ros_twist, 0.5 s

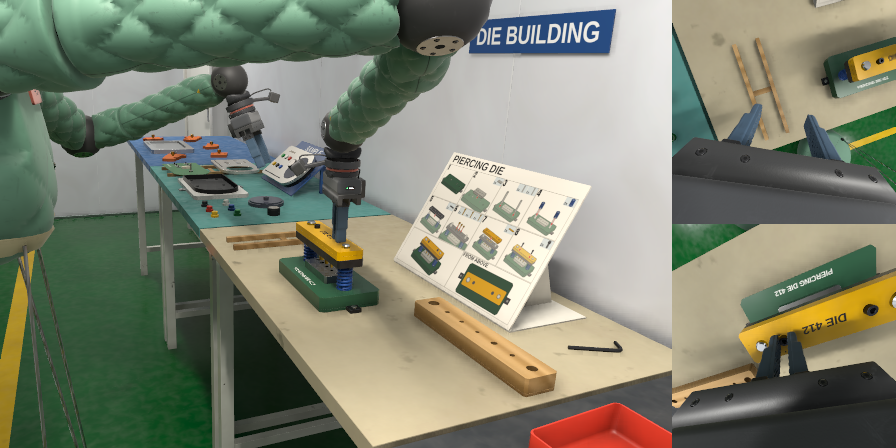R 680 -76 991, 0 0 -100, 20 98 0, 12. L 660 296 1082, 34 -22 -91, -55 -83 0, 60. Base. Camera 141 -1060 1315, 46 85 -26, 88 -46 4

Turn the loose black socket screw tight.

right_twist: {linear: {x: 0.000, y: 0.000, z: -0.001}, angular: {x: 0.00, y: 0.00, z: -2.00}}
right_gripper: {position: 0.000}
left_twist: {linear: {x: 0.000, y: 0.000, z: 0.000}, angular: {x: 0.00, y: 0.00, z: 0.00}}
left_gripper: {position: 0.060}
cmd_vel: {linear: {x: 0.000, y: 0.000}, angular: {z: 0.000}}
